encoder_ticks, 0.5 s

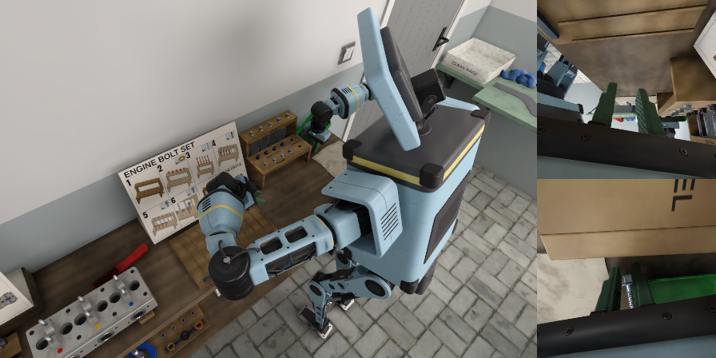R joints 98 39 -100 107 77 -77 -24, 437 -169 24, 0 -1 -100, 100 7 0, 16. L joints 78 73 -75 114 120 -65 91, 365 251 105, -16 -68 -72, 91 -38 16, 26. Torso joints 473. Base. Camera -86 753 1002, 42 -50 -76, -71 -70 7
3157,2493,906,3268,2924,1173,1776,16,2934,2883,1199,3340,3414,1305,3079,26,473,0,0,2048

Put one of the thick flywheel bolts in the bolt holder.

3152,2494,907,3261,2928,1177,1771,0,2936,2883,1200,3342,3414,1304,3081,26,473,0,0,2048
